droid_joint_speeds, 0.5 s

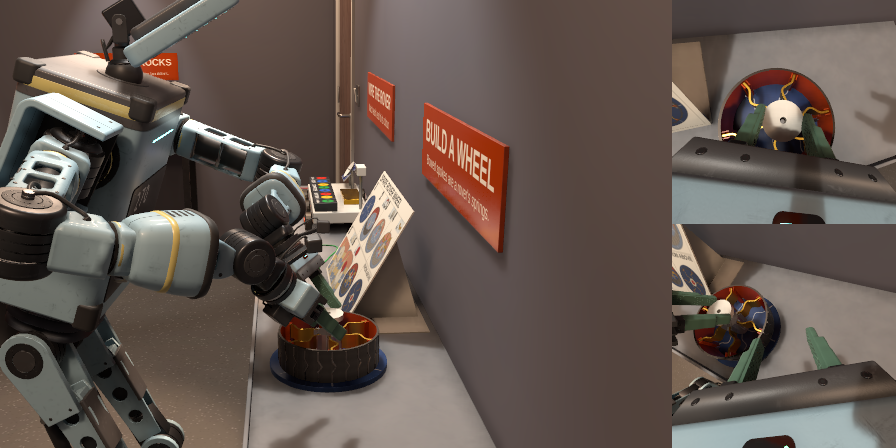R joints 81 84 -80 120 -99 31 -3, 470 -334 153, 55 44 -71, 62 -78 0, 60. L joints 91 -6 -94 88 -145 79 81, 473 -164 113, 58 -20 -79, -33 -94 0, 51. Torso joints 467. Camera 496 -1443 630, -1 96 -27, 100 1 0

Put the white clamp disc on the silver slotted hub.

[0.00, 0.00, 0.00, 0.00, 0.00, 0.00, 0.00, 0.45, -0.04, 0.00, -0.03, -0.03, -0.04, -0.04, 0.01, 0.63, 0.000]
